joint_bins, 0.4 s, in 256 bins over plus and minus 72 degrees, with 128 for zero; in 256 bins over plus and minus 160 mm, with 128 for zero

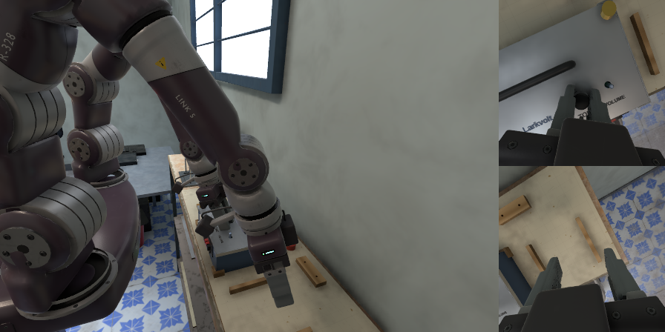R joints 18 -7 28 122 1 18 -1, 373 -291 1005, 30 -9 -95, -30 -95 0, 60. L joints -35 7 30 118 1 4 0, 362 -21 943, 29 -20 -94, -56 -83 0, 21. Torso joints 699. Base. Camera 196 -556 1336, 36 85 -38, 93 -37 5

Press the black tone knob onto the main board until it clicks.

128 128 128 128 128 128 128 163 128 126 127 129 130 129 126 91 128 128 128 128
